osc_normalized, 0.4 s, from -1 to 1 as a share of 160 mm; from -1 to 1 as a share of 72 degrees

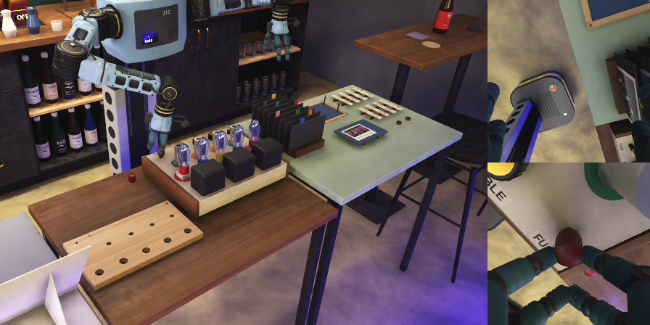R 417 -239 111, -13 -19 -97, 81 -59 0, 15, tips 18 -15 130, 19 16 131, -19 4 126, -19 -5 126. L 372 399 306, 0 0 -100, 93 -37 0, 112, tips 19 66 131, 19 -66 131, -19 -66 131, -19 66 131. Base. Camera 1571 -1031 952, -57 62 -54, 70 71 7

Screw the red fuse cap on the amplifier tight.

[-0.027, 0.070, -0.001, 0.004, -0.001, -0.562, 1.00, 0.000, 0.000, 0.000, 0.000, -0.002, -0.013, 0.000, 0.000, 0.000, 0.000, 0.000, 0.000, 0.000, 0.000, 0.000, 0.000, 0.000, 0.000, -1.00, 0.000, 0.000, 0.000, 0.000, 0.000, 0.000, 0.000, 0.000, 0.000, 0.000, 0.000, 0.000, 0.000, 0.000, 0.000]
